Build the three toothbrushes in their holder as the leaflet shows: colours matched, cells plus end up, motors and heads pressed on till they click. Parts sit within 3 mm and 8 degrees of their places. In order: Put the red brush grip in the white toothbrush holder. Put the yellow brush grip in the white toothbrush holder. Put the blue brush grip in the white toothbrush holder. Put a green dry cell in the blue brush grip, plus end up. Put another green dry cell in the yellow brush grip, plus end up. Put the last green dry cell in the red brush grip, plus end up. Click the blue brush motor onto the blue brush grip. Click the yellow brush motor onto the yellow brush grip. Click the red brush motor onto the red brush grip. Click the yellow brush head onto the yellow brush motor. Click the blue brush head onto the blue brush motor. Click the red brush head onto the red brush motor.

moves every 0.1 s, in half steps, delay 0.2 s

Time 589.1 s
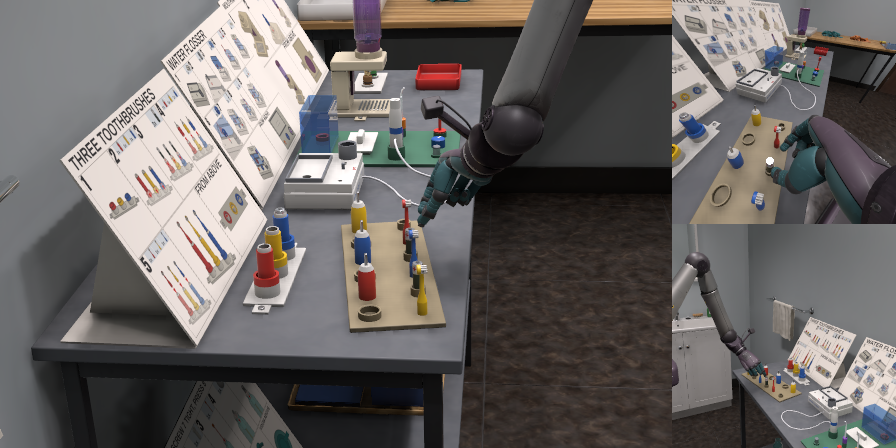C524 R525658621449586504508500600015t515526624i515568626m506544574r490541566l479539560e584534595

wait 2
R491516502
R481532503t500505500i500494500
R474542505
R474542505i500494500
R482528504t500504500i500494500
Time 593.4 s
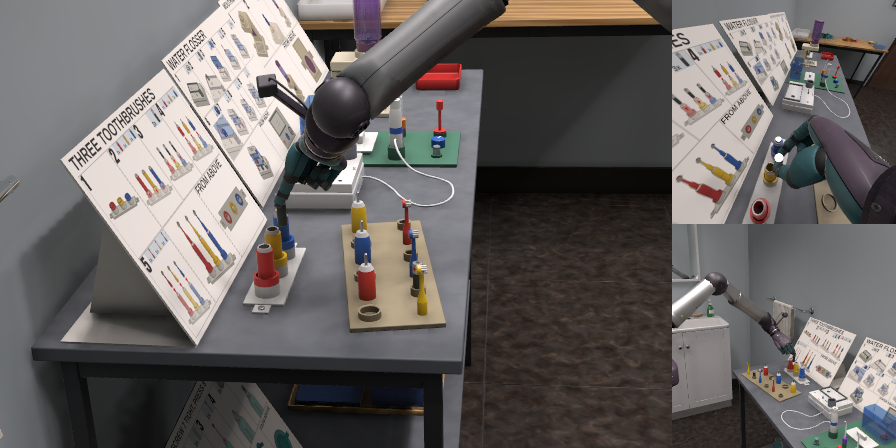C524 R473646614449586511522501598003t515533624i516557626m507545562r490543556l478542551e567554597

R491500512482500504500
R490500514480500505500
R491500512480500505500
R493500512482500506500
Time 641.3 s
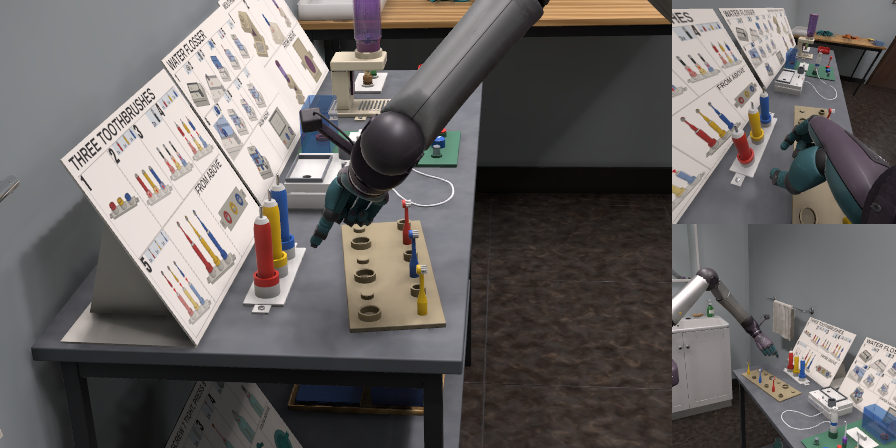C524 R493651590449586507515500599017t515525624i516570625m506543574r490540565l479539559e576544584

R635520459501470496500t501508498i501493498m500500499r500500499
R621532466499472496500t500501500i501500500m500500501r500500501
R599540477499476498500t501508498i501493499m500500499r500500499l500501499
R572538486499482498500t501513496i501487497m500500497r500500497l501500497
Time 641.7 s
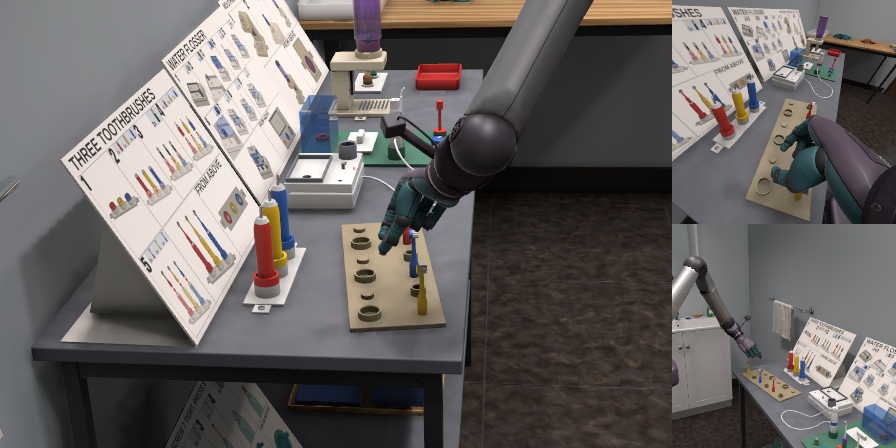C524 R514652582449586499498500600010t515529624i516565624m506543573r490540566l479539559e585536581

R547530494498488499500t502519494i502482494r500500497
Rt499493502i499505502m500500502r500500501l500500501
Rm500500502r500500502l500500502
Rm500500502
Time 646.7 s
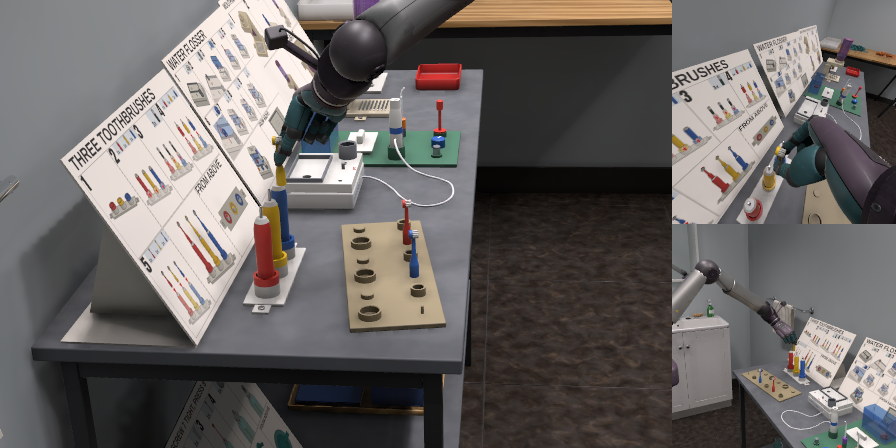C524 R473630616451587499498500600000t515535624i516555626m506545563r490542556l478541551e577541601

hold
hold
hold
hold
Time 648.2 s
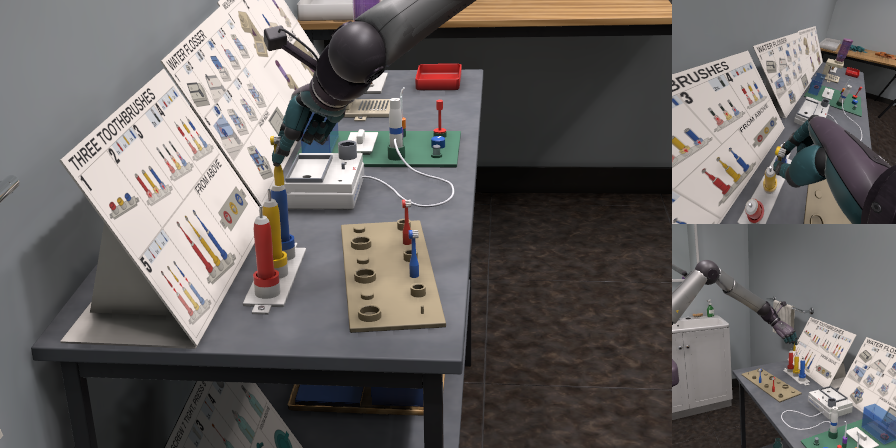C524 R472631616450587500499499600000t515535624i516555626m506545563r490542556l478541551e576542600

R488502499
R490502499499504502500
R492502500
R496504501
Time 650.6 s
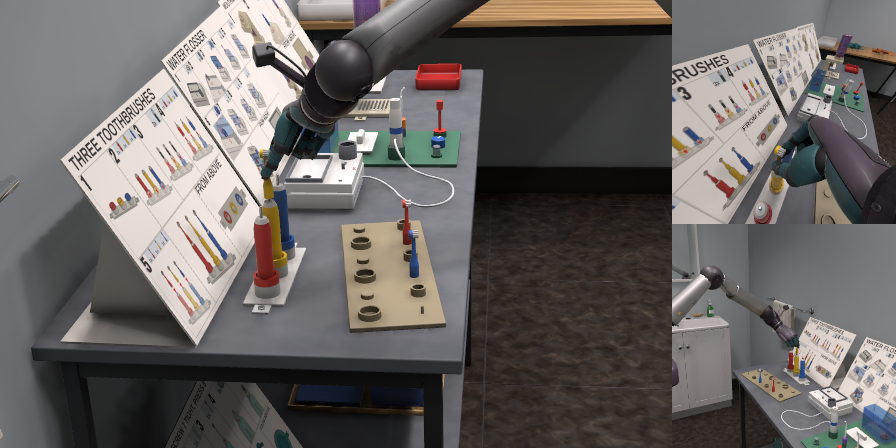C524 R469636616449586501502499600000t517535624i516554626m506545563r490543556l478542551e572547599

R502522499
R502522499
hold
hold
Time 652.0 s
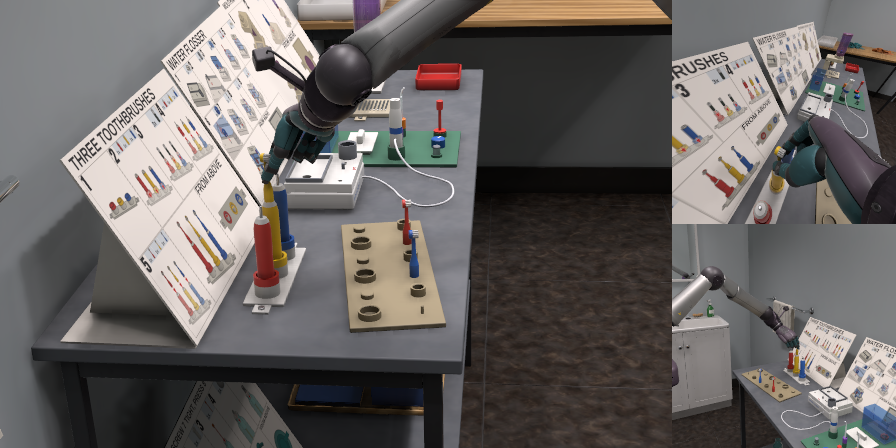C524 R469637616449586501502499600000t516535625i516554626m506545563r490543556l478542551e571548599

R501498502500484500500t500510497i502490496
R503498503498484499500t500503499i501496499
Rt501499500i500501500
Rt500497500i499503500
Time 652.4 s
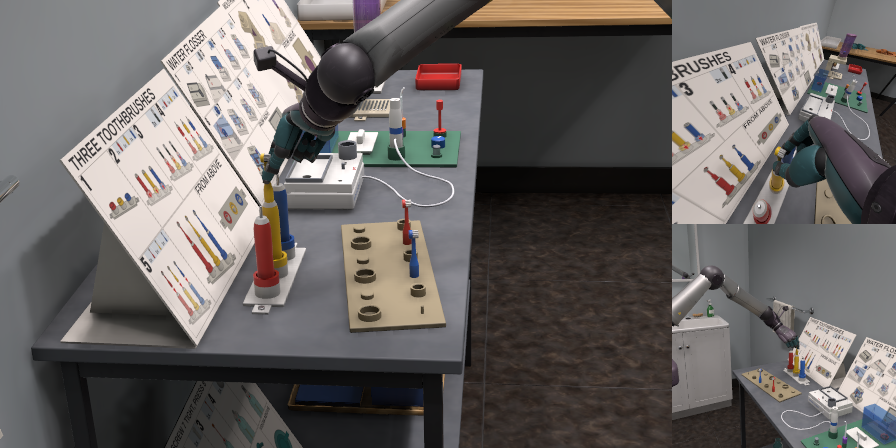C524 R469637615449586499497499600000t515535625i516554626m506545563r490543556l478542551e572546600

Rt500495500i499505500
Rt500490500i499514499m500498504r500498504l500499501
Rt500493500i499511499m500499504l501498505
Rt500498500i500507500m500500506r500498507l500499504
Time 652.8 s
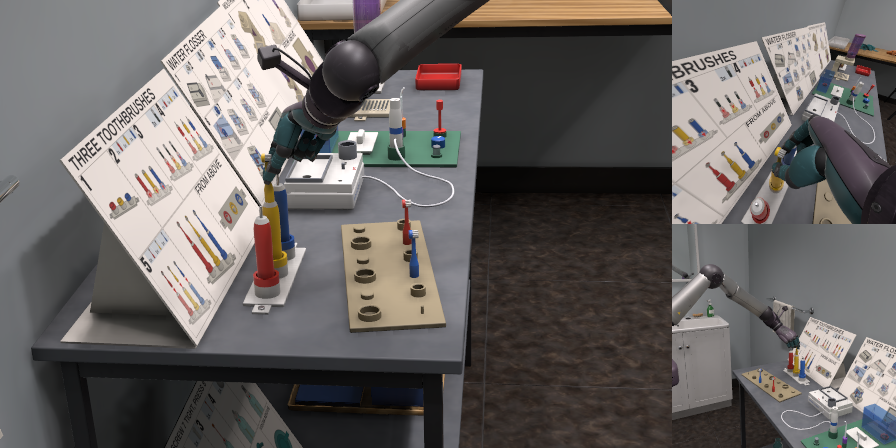C524 R469637615450586497493500600006t515531625i516558626m506545563r490543556l478541551e573546601

Ri500501500m500500504r500500504l500499503
Ri500499500m500498505r500500504l500500502
R504498501m500498504r500500502
R520502501m500500505r500500502l500500502
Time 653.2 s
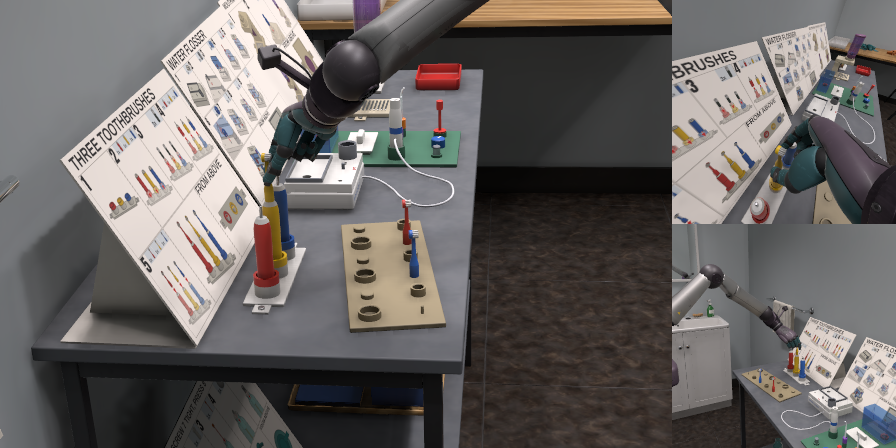C524 R469637615450586496493500600014t516527625i515567626m507544569r490541562l478540555e573546601

R543508501m500500502r500500502
R577516500m500501502l500500502
R606522497500498500500r500499501
R626528492e552448475
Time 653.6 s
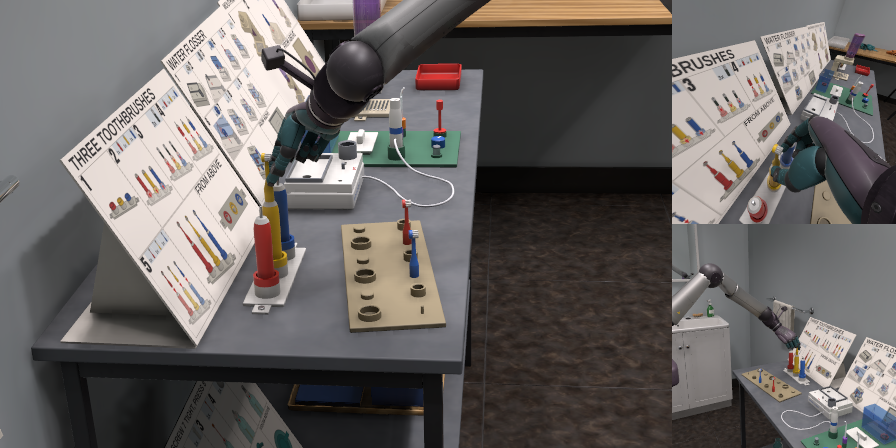C524 R474638615449586497493500600013t516527625i515567625m507543573r490541565l478540558e575543601

R636532487l501500501
R638536481501498498500
R636540478501498498500
R634548478
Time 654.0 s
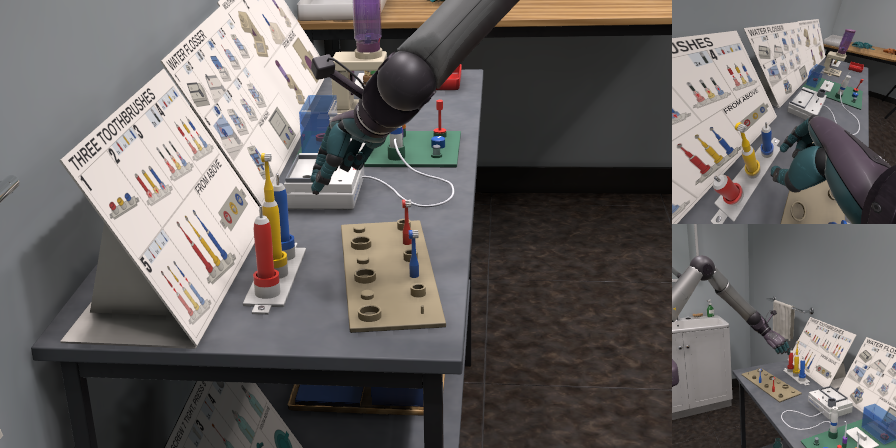C524 R492642614449586496492500600013t516527625i515567625m507543574r490540566l478540559e584535596

R630554477499498498500
R617560480
R602558484
R578552488500498500500
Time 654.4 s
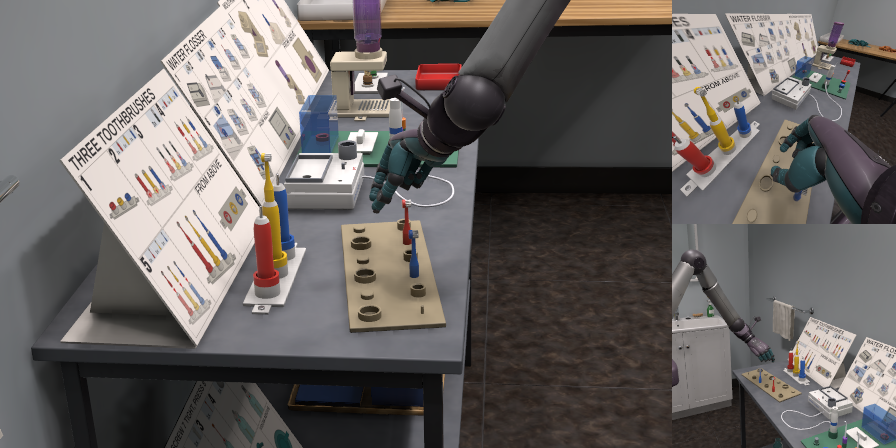C524 R512650610450586496491500600013t516527625i515567625m507543574r490540566l479540559e588532592

R554540492
R532526496
R516512500
hold
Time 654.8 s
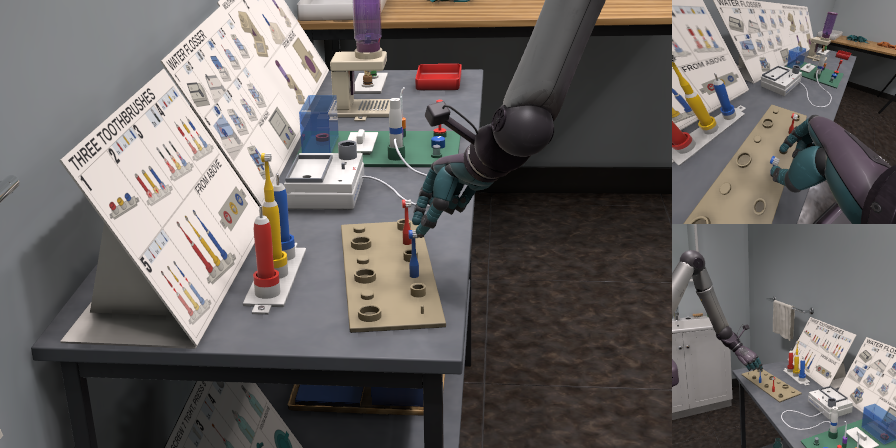C524 R524658608450587495490500600013t516527625i515567625m507543574r490540566l479540559e586533589

hold
hold
hold
hold
R491516502
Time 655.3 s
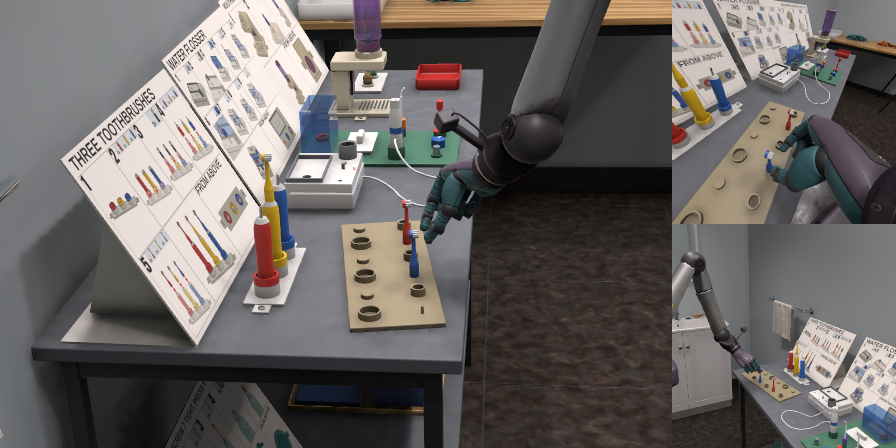C524 R525659608450587495490500600013t516527625i515567625m507543574r490540566l479540559e586533589

R479530501t499506500i500495500
R473540501
R475538502i500495500
R483528502t500506500i500495500
Rt500505500i500495500
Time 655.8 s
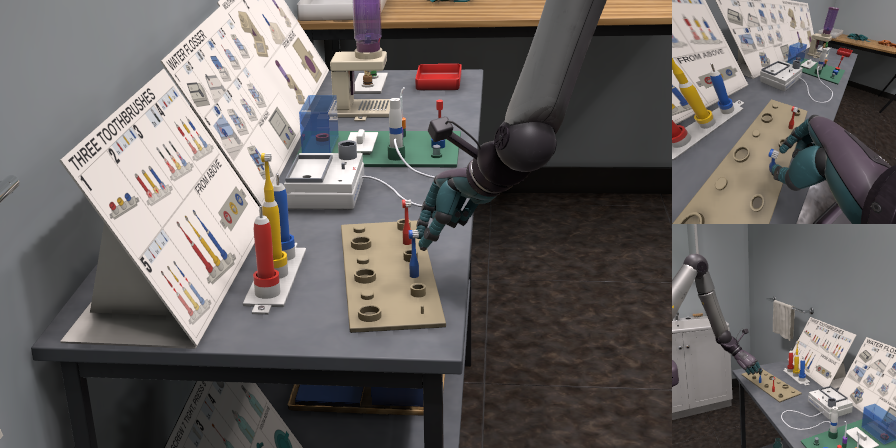C524 R522663608450587495490500600006t515532625i515563626m507543574r490540566l479540559e581538588

Rt500505500i500495500
Rt500506500i501494500
Rt500504499i500497499
R502500501t501508497i502492497m500500498r500500499l500500499
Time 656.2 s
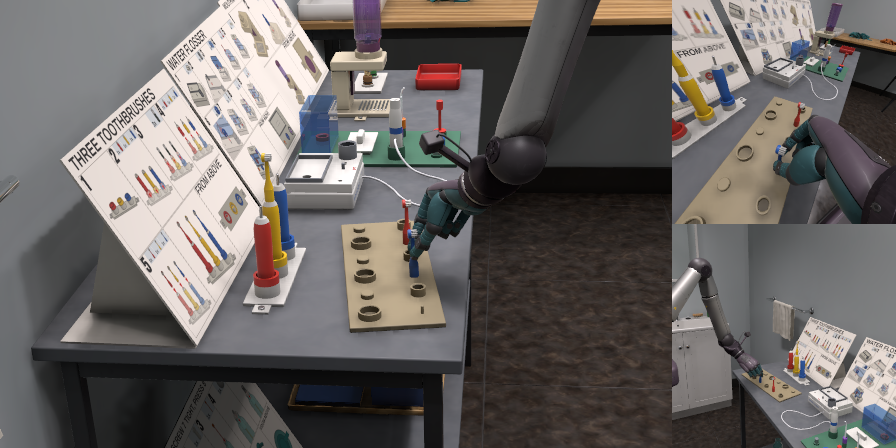C524 R520666608450587495490500600000t515536625i516558626m507543574r490540566l479540559e579540588

Rt501513495i502488495m500500497r500500497l500500497
Rt501513495i502487495
Rt501514495i502487495m500500497r500500497
Rm500500497r500500497l501501498
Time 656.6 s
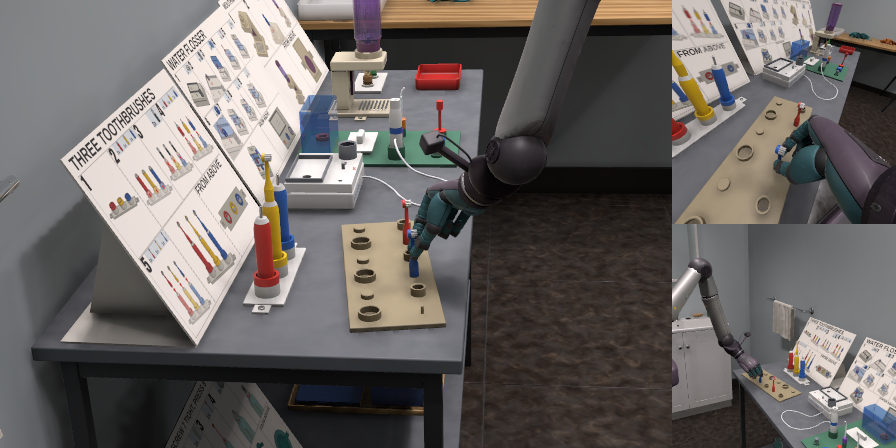C524 R520666608450587495490500600000t515538625i516557626m507543572r490540564l479540558e579540588

R501494502m500500497l501501498
R501476502m500500497r500500497l501501498
R499452504m500500497r500500497l500500498
R480430511498504499500
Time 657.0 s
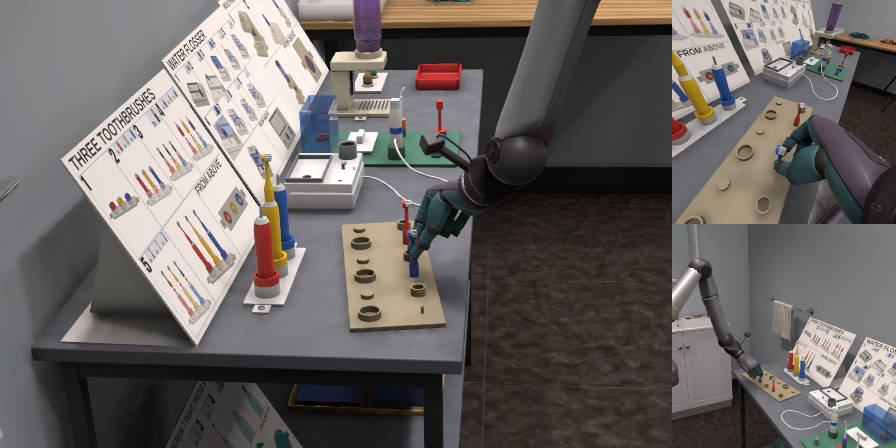C524 R520666608450587495490500600000t515538624i516557625m507544569r490540561l479541555e580539588

R456416524498506499500m500500497r500501498l500500498
R426414538500508500500
R406418551500508500500
R391422558500508500500m500501498r499501499l500501499
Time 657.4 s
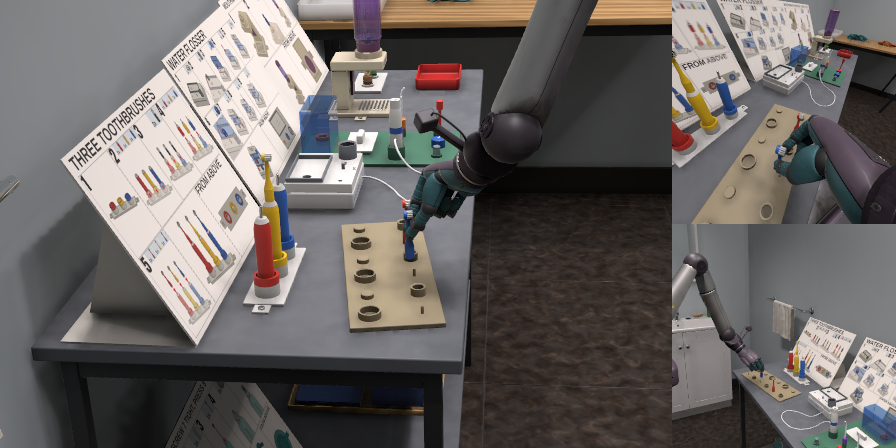C524 R516655610450587496492500600000t515538624i516557625m507544565r490540558l479541553e586533592

R384426562500508500500
R382430564500508500500
R382432564500508500500t502513495r500501499
R387436559500508500500
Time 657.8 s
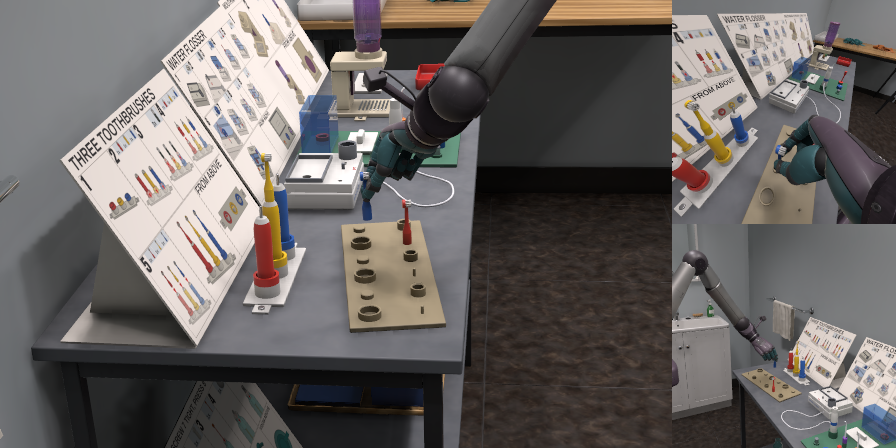C524 R499643618450587498497500600000t515538624i516557625m507545563r490541557l478542552e585534598

R399442554
R420452543499504502500
R444464533499504502500
R468478518
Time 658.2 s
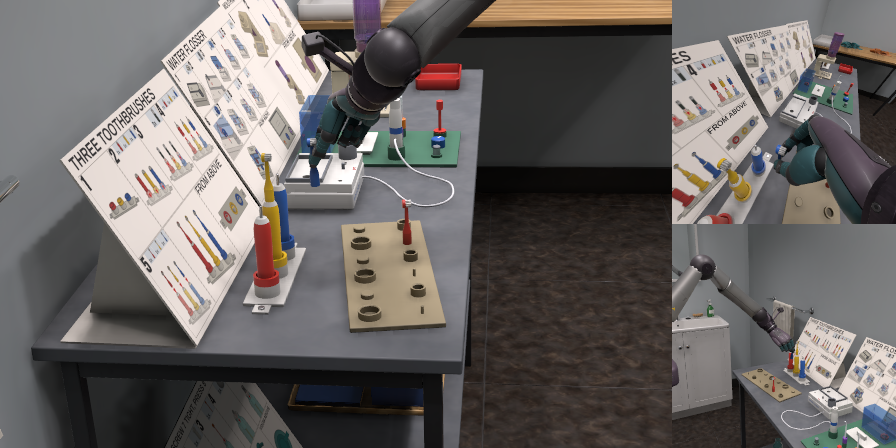C524 R482634628451587500501500600000t515538624i516557625m507545563r490542556l478542551e580538604

R483488508
hold
R499498502
hold
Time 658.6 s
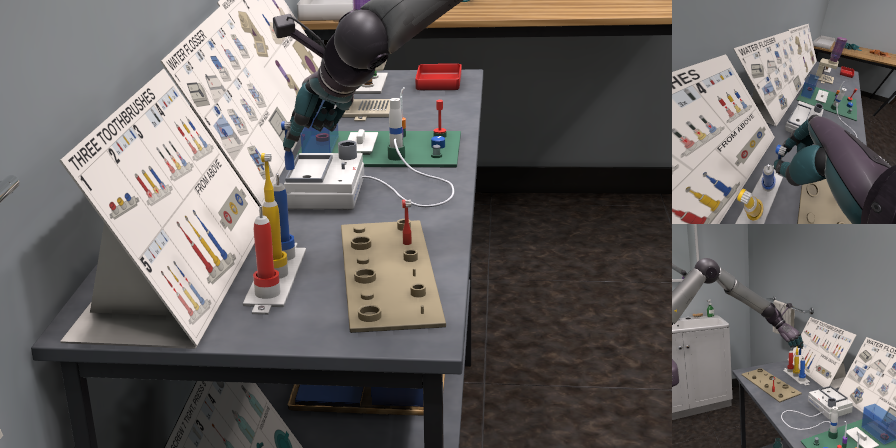C524 R476630631451587501502501600000t515538624i516557625m507545563r490542556l478542551e578540606

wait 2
R500500500
R496500501502500501500
R492502500504500501500
R488502499
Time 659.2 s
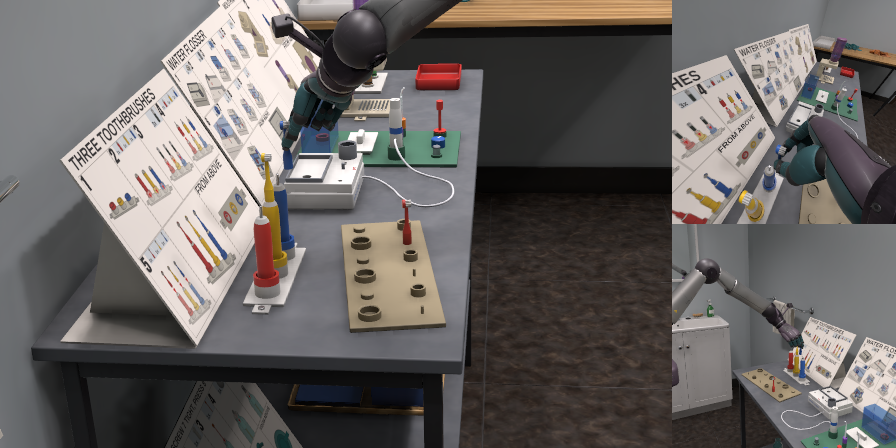C524 R475631631450587501502500600000t515538624i516557625m507545563r490542556l478542551e578540606

R488504499503500503500
R488504499503498503500
R490504499
R490502499503498503500
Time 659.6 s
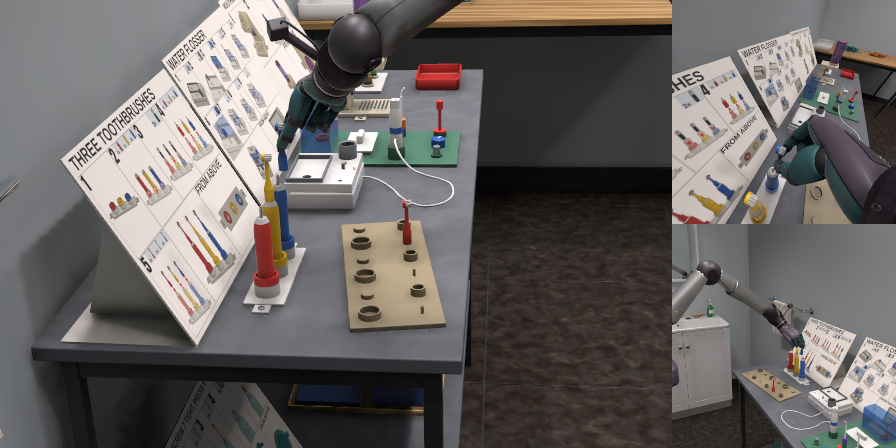C524 R473631631449586503502498600000t515538624i516557625m507545563r490542556l478542551e576542605

R494502500
R496502501
R499504502
R500506500
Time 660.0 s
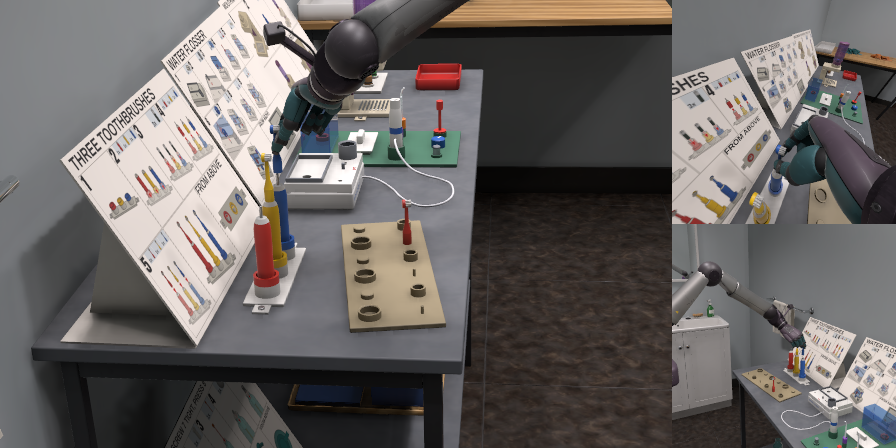C524 R471632630449586503501497600000t515538624i516557625m507545563r490542556l478542551e575543604

R502506501
R502508501
hold
R502504501
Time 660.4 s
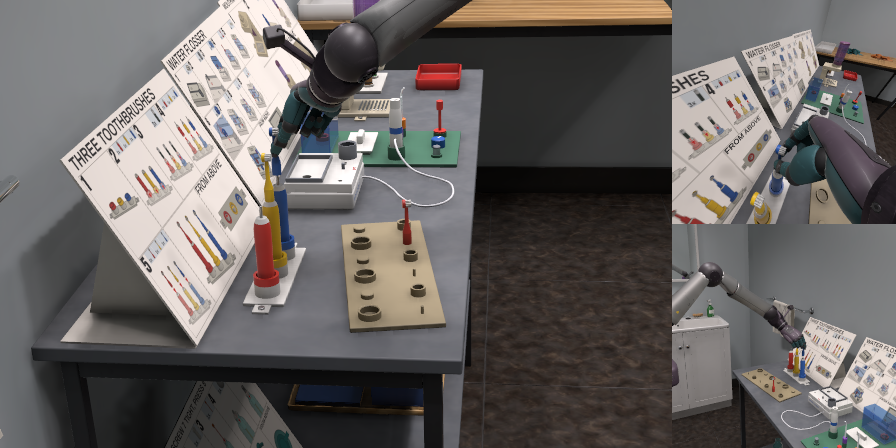C524 R471633630448586503501497600000t515538624i516557625m507545563r490542556l478542551e575544604

hold
hold
hold
R502502501
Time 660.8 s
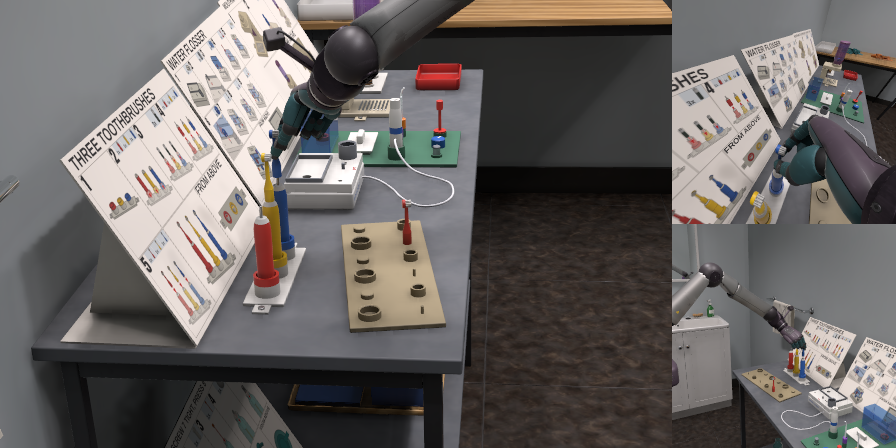C524 R471634630448586503501497600000t515538624i516557625m507545563r490542556l478542551e574544604

R502506501
R502508501
R502512501
R502514501
R502516501
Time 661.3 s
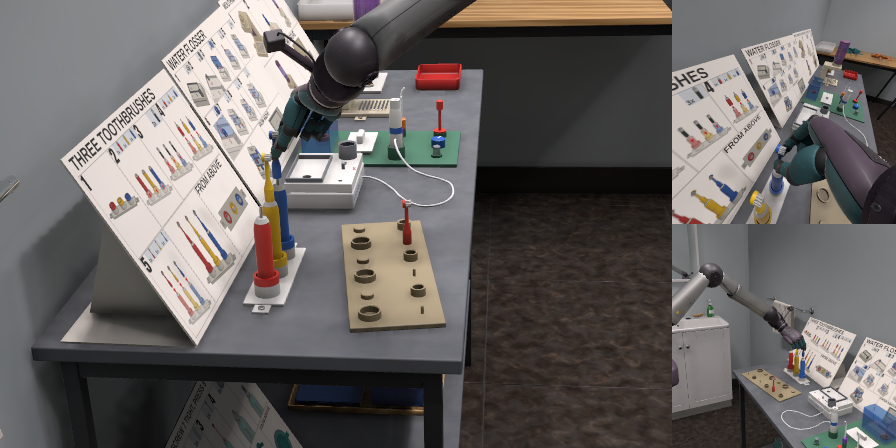C524 R471634630448585503501497600000t516537624i516557625m507545563r490542556l478542551e574544604

R502518501
R502514501
R504516501
R504520501
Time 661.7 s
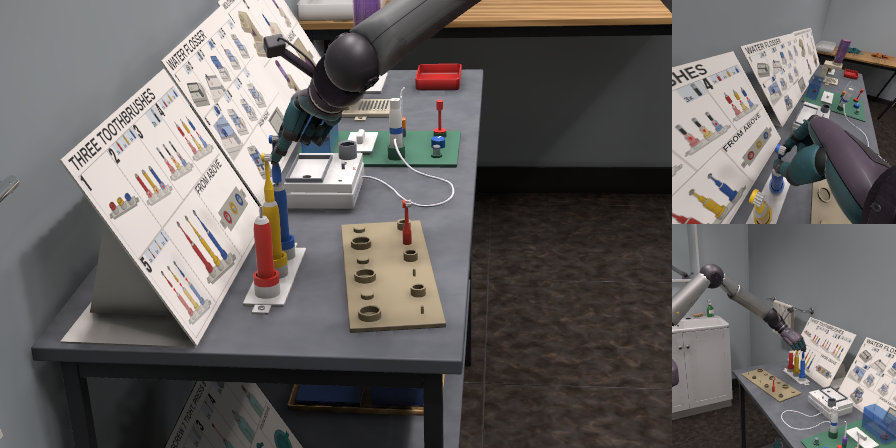C524 R471636630448585503501497600000t516538624i516557625m507545563r490542556l478542551e573545604

R502522501
R502522501
hold
R502516501
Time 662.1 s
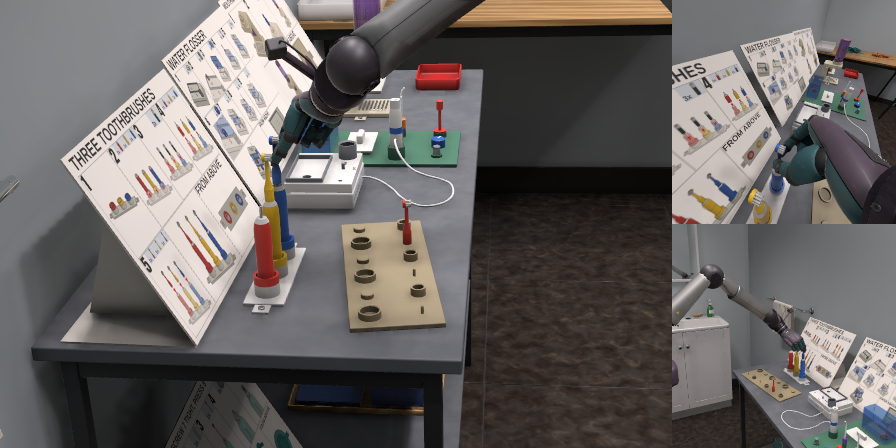C524 R471637631448585504501497600000t517537624i516557625m507545563r490542556l478542551e573546604

R504512499
R504508499
R502504499
R502500499
R502498501
hold
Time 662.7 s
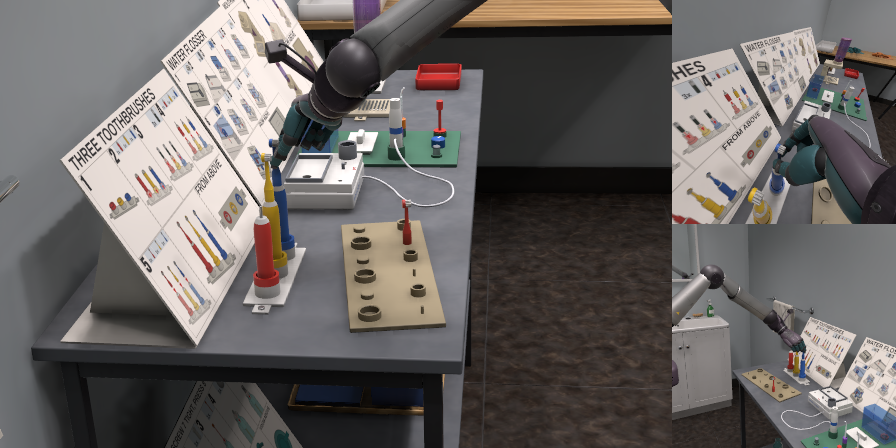C524 R471637630448585504501497600000t517537624i516557625m507545563r490542556l478542551e573546604

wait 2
Rt500507498i501493498
Rt500501500i500499500
Rt500498500i500502500
Rt500496500i500504500
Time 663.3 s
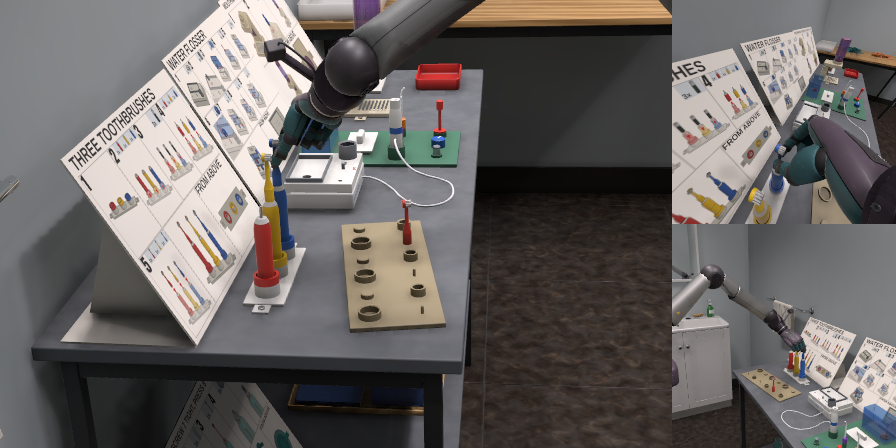C524 R471637630448586503501497600000t516536624i516558626m507545563r490542556l478542551e573546604

Rt500492500i499508500m500500502r500499502l500499501
Rt499491500i499509500m500498504r500499504
Rt499494500i499505500m500499507l501498505
Rm500499504r500499506l500500504
Rl500499503
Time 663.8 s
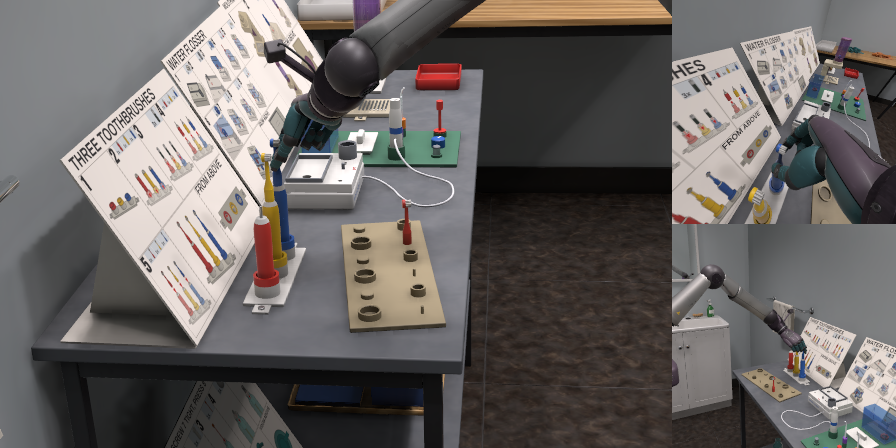C524 R471638630448586503501497600011t516528624i516566625m507544566r490541559l478541552e573546604

Rm499500502r500500504l500500502
R512500503r500500502
R528504505r500500502l500500502
R554510508m500500502
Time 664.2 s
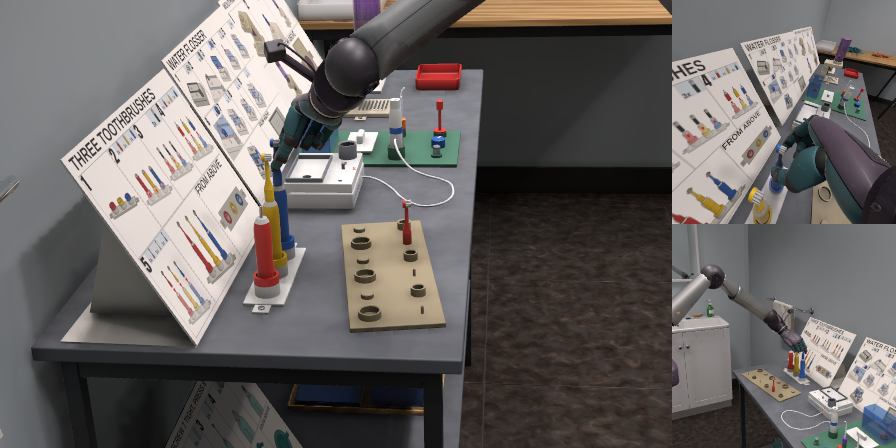C524 R471638630448586503501497600013t515527624i515566625m506543570r490540565l478540557e573546604

R583518514498500499500m500500502e532462488
R607524516m500500502l501500501
R623528520m500500502
R629532522497500497500
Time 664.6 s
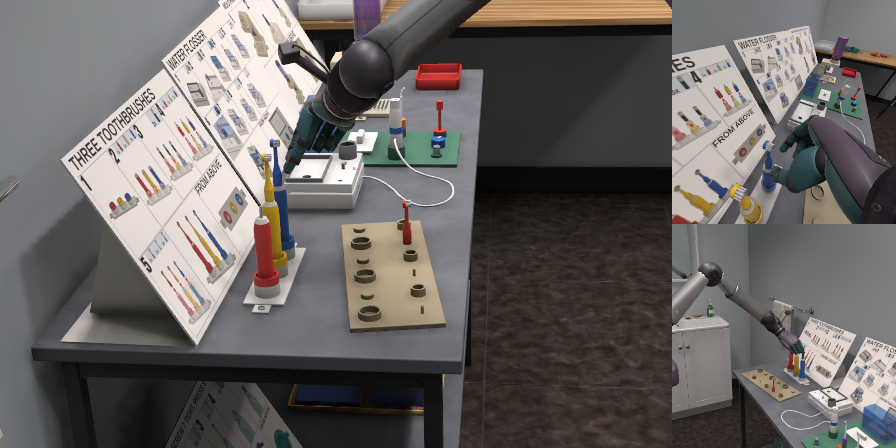C524 R480640632448586503501497600013t515527624i515566625m506543572r490540566l478540558e578540603

R633538523m500501502l500499501
R631542522
R630550518497500497500
R621554514
